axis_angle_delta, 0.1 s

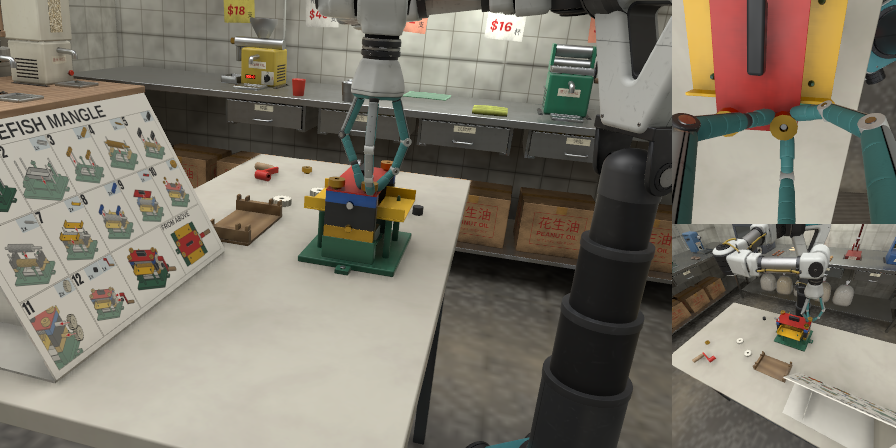R 446 -109 148, 0 0 -100, -49 87 0, 20, tips 0 -16 198, 15 5 198, -13 11 198. Base. Camera 823 756 413, -33 -88 -34, -94 33 6

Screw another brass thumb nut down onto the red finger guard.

position: 0.1 0.1 0.1; rotation: 0.73 0.68 0.01 0.1; gripper: 3.8; thumb: 0.1 2.7 -1.1; index: -4.0 -1.6 -2.0; middle: 3.5 -2.7 -2.1
base: 0.0 0.0 0.0
